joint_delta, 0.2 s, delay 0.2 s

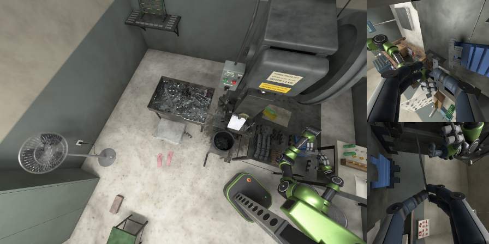R joints -9 17 82 46 -56 -67, 692 50 852, 49 85 18, -25 -6 97, 0, tips 0 -7 144, 12 5 146, -12 6 146. L joints 9 40 77 26 -107 -141, 639 171 885, -37 -69 -63, 73 20 -65, 20, tips 0 19 146, 12 -18 147, -12 -18 146. Torso joints 472. Base. Camera -281 757 2167, 15 31 -94, 76 -64 -9

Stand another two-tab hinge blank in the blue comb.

R486508481662581261500t500524485i500479488m500479488 L549549369655482485501i500500500m500500500 B500500500
